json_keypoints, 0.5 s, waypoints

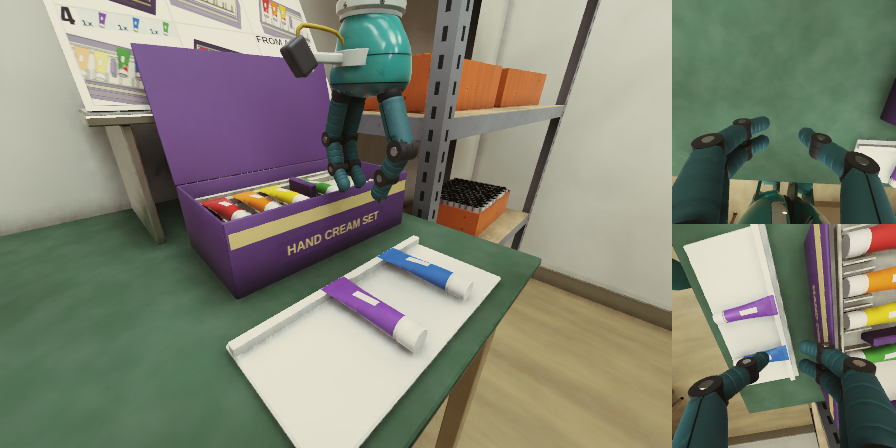R 446 -194 128, 1 -2 -100, 99 15 1, 32, tips 0 -25 145, 12 24 147, -12 24 147. L 419 183 145, -1 0 -100, 32 -95 0, 31, tips 0 25 145, 12 -24 146, -12 -24 146. Base. Head -25 25. Camera 191 -39 215, 82 -38 -42, -42 -91 0
{"right": {"points": [445.0, -191.6, 248.5, 420.8, -197.6, 128.3, 472.0, -190.0, 128.7], "thumb": [0.0, -24.9, 145.2], "index": [11.5, 24.1, 147.0], "middle": [-11.5, 23.8, 146.5]}, "left": {"points": [420.1, 183.2, 264.7, 426.8, 158.5, 144.7, 410.3, 207.2, 144.8], "thumb": [0.0, 24.8, 145.1], "index": [11.5, -23.7, 146.4], "middle": [-11.5, -23.9, 146.4]}, "base": [0.0, 0.0, 0.000], "head": [-0.438, 0.438]}

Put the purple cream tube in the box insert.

{"right": {"points": [395.7, -182.8, 245.1, 379.8, -204.7, 125.4, 416.9, -168.2, 125.1], "thumb": [0.0, -24.7, 145.2], "index": [11.5, 23.5, 146.9], "middle": [-11.5, 23.6, 146.4]}, "left": {"points": [420.1, 183.2, 264.7, 426.9, 158.4, 144.7, 410.4, 207.4, 144.8], "thumb": [0.0, 24.9, 145.1], "index": [11.5, -23.9, 146.1], "middle": [-11.5, -24.0, 146.4]}, "base": [0.1, -0.1, 0.000], "head": [-0.436, 0.438]}
